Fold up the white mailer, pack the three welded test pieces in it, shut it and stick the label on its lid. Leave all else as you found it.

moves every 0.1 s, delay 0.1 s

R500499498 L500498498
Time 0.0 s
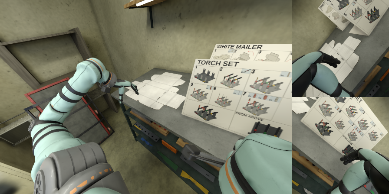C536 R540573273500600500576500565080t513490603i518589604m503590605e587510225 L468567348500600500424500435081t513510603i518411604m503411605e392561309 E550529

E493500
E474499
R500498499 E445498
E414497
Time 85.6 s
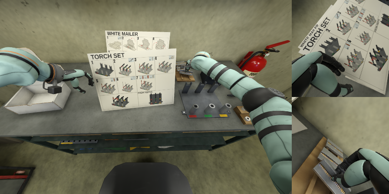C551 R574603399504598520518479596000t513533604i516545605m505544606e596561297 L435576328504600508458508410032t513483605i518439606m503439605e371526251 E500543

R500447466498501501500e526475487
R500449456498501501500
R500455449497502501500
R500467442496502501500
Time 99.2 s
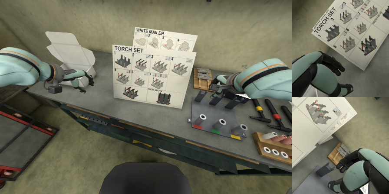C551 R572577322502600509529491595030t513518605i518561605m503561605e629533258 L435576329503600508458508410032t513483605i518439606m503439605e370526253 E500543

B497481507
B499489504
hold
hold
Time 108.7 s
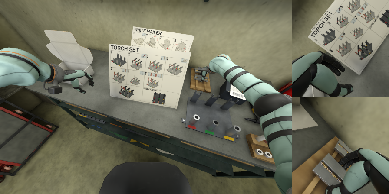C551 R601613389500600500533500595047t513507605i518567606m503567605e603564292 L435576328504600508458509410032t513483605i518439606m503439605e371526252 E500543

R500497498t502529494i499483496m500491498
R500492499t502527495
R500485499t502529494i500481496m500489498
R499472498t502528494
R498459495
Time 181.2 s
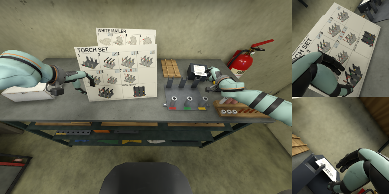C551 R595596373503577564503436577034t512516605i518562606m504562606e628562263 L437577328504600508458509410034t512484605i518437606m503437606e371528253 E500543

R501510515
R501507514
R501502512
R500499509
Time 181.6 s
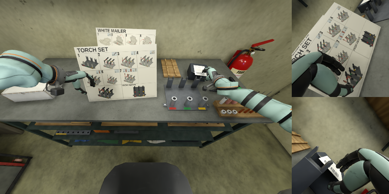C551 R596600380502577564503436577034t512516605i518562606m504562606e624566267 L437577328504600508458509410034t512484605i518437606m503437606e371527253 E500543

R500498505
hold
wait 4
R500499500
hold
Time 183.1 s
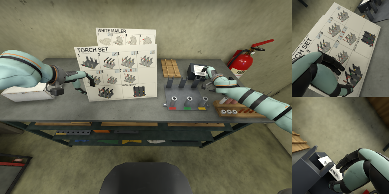C551 R596601383503577564503436576027t513519605i518559606m504559606e623567270 L437577328504600508458509410034t512484605i518437606m503437606e371527253 E500543

Rt500505500i500493500m500494500
Rt500505499i500493499m500494499
Rt500505499i500493499m500494499
Rt500505500i500494500m500494500
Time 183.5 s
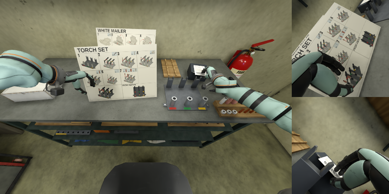C551 R596601383503577564503436576013t513526605i518551606m504552606e623567270 L437577328504600508458509410034t512484605i518437606m503437606e371527253 E500543

Ri500495500m500495500
Rt500504500i500501500m500499500
Rt500506498i499495498m500497498
Rt500508497
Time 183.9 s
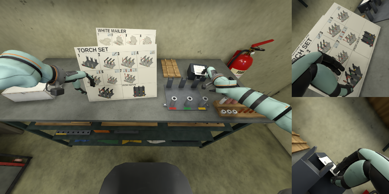C551 R596600383503576564503436576007t513527605i518547606m504548606e623567270 L437577328504600508458509410034t512484605i518437606m503437606e371528253 E500543

R501498500t500508497i499492498m500495498
R501490501i500493498
R501480502
R501471502t500506499i500494498
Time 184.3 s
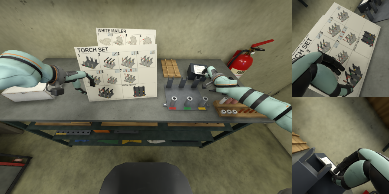C551 R596600383503576564503436576003t513530604i517546606m503547605e623566270 L437577328504600508458509410034t512484605i518437606m503437606e371528253 E500543

R500463500t500505499
R499454497t500506498i499494498m500499500e505467500
R498449495t501506498i499495498e504463500
R495447490498500500500t501508497i499493497m500497499
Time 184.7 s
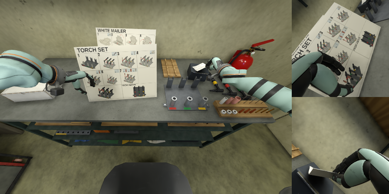C551 R596584383503576564503436576000t513534603i518542605m504544604e625555270 L437577328504600508458509410034t512484605i518437606m503437606e371527252 E500543

R490449482496499500500t502509497i499492497
R481458467492497500500t502510496i499492496
R472470453489496500500t502511496i499491496m500497499
R467485445487496500500t503512495i500490495
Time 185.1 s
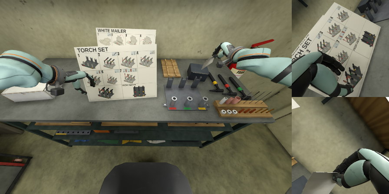C551 R593565378502579561502439579000t512535603i517542605m503543604e627539265 L437577328504600508458509410034t512484605i518437606m503437606e371527253 E500543

R464498443486496500500t503513495i500489495m500497498
R464506443485496500500t503514494m501496498
R465510444485496500500
R465512444485495500500t504515494i498489495m501495498
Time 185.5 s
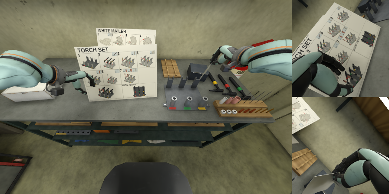C551 R578561354500589546498454589000t512536603i519540604m503542604e629530257 L437577328504600508458509410034t512484605i518437606m503437606e371528253 E500543

R467511448486496500500t504516493i498488494m500495497
R479506467491497500500
R492501488t506518492i500485493m500495497
Rt506517492i500486493
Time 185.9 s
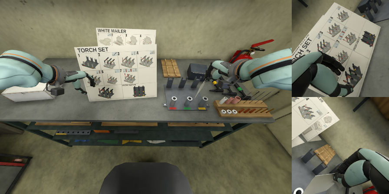C551 R564566330498596527492473596000t511536603i516541605m504541603e630527255 L437577328504600508458509410034t512484605i518437606m503437606e371528253 E500543

R501499500499500500500t505513495i500489495m500496498
hold
hold
hold
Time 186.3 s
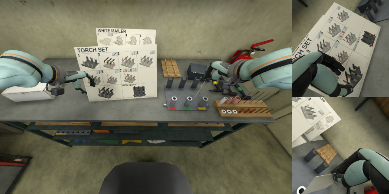C551 R564566330498597525492474596000t511535603i515541605m503541603e629527255 L437577328504600508458509410034t512484605i518437606m503437606e371528253 E500543

hold
B500501500
B500506500
B500513501
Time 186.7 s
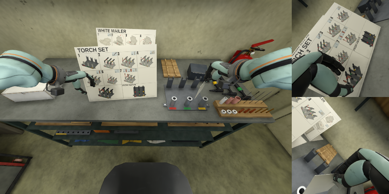C551 R564566330498597525492474596000t510535603i515541605m503541603e629527255 L437577328504600508458509410034t512484605i518437606m503437606e371528253 E500543

B501521501
Rt507514494m501497498 B501528501
B501534502
B501540502
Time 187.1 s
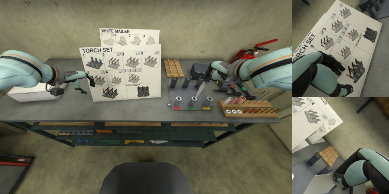C551 R563566330497597525492474596000t510535603i515541605m503541603e628527255 L436577328504600508458509410034t512484605i518437606m503437606e370528253 E500543

B501546502
B501551502
B501556503
B501561503
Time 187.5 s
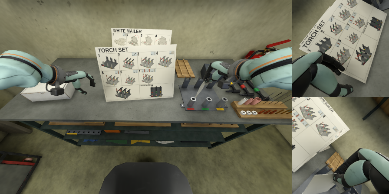C551 R564566330498597525492474596000t510535603i515541605m504542603e629527255 L436577328504600508458509410034t512484605i518437606m503437606e370528253 E500543

B501564503
B502567504
B502569504
B501570503
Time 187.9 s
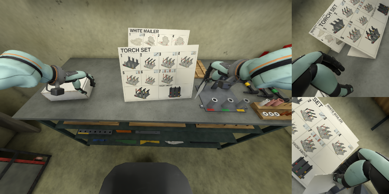C551 R564566330498597526492474596000t510535603i515541605m504542603e629527255 L437577328504600508458509410034t512484605i518437606m503437606e371528253 E500543

Rt508514494i502488494m500495497 B501571503
B502572504
B502571504
B501569503
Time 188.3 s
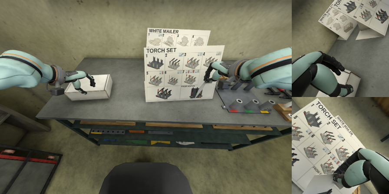C551 R564566330498597525492474596000t511535603i515541604m504541603e625527255 L437577328504600508458509410034t512484605i518437606m503437606e367528253 E500543

B501567503
B502565503
B502561503
R501499499 B501557503
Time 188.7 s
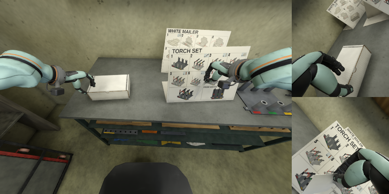C551 R564566330498597525492474596000t511535603i515541604m504541603e626527255 L437577328504600508458509410034t512484605i518437606m503437606e368528253 E500543

B501552503
B501547502
Rt509514494m500496498 B501541502
B501536502
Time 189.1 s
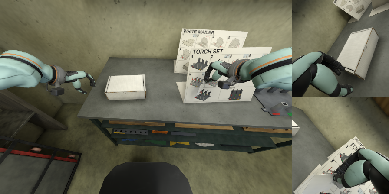C551 R564566330498597525491474596000t511535603i515541604m504541603e630527255 L437577328504600508458509410034t512484605i518437606m503437606e372528253 E500543

B501529501
B500522501
B500515501
B500508500
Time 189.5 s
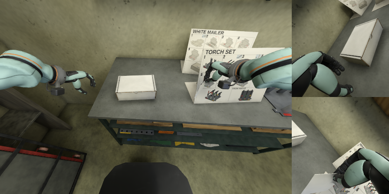C551 R564566330498597525492475596000t511535603i515541604m504541603e631527254 L437577328504600508458509410034t512484605i518437606m503437606e372528253 E500543

hold
hold
hold
hold
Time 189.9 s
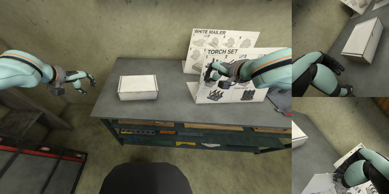C551 R564566330498597525492474596000t511535603i515541604m504541603e629527255 L437577328504600508458509410034t512484605i518437606m503437606e371528253 E500543

hold
R475496510506506505500t508513495i502490495m500497498 L511499517502508502500t500497500i500504500m500504500
R452493522513512511500t508510496i502491496m499498499 L524499535503517504500t500496499i500504499m500502499
R443493529516514514500i500493497 L529500544503519504500t501492499i500507499m500503499
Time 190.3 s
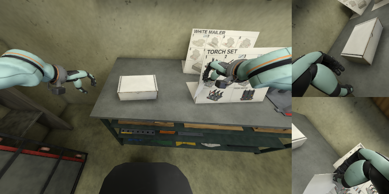C550 R560566332496596529496471596000t512535603i516541604m504541603e628529261 L439577332503600509453510412033t512483605i518438606m503438606e372529258 E500543

R442493529516515514500i497496499 L529500544504519504500t500499500i500502500
R442493525516515513500i498495498m500499500 L528499542505520504500t500497500i500503500m500502500
R443494522516514513500t505508497i499492496m501500500e439523554 L528497540505520504500t500502500i500498500m500501500
R445499521516513513500m501501500e437527543 L529497539505520504500t500501500
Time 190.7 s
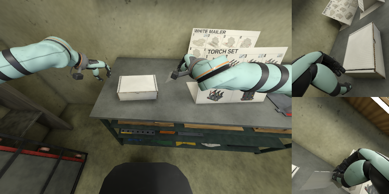C551 R535563344487585551524453585000t514535603i518542605m503541603e609541289 L451578350500599513429509430024t513479604i518443605m504441605e381537277 E500543

R448504522516512512500t504507498i499493497e435544532 L529498540505520504500i500498500
R450508522515512511500t504506498m500499500e434557521 L529499542505519504500
R452511522514512511500e433556510 L528499540505518504500
R452512521514512512500e433547501 L518498524504511502500
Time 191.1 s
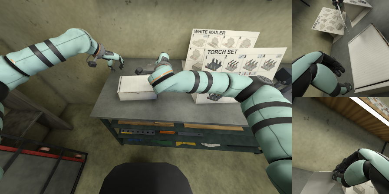C551 R512564356485569571548443567000t514536603i518542605m504542603e581558305 L463578369499598518411507455026t513480604i518441605m504442605e398543295 E500543

R455511518513511511500e437534495 L507497506
R472506508509506506500e462517495
R490501500504502502500t503505498
hold
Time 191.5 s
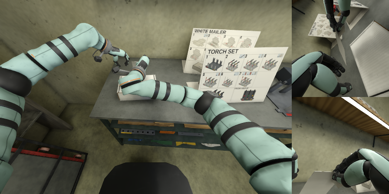C551 R495568364488555583565441549000t513535603i518542605m504541604e557573303 L468577375499598521407507464026t513480604i518441605m504442605e405544299 E500543

hold
hold
hold
L500499499
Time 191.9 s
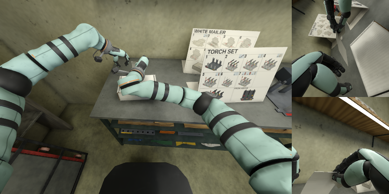C551 R494568364488555583565441548000t513535603i518542605m504541604e556573303 L468577375499598522407507464026t513480604i518441605m504442605e405544299 E500543

R500498498 L501499500
hold
R501499499
L501498499
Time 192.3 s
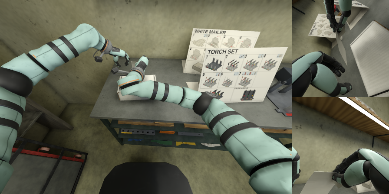C551 R494568364488554583565441548000t513535603i518542605m504541604e556573303 L468578375499598522407507464026t513480604i518441605m504442605e406545299 E500543

hold
R502504498502499499500
R504517496505499496500e506514494
R506527495506499494500e506524489
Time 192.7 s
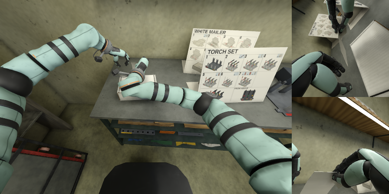C551 R495570364488553584564439547000t513535603i518542605m504541604e557574303 L468578375499598522407507464026t513480604i518441605m504442605e406545299 E500543

R505529493506499495500e505526488
R504525491505499496500e504525487
R503520488e502524487
R502516487e500521487 L507502498
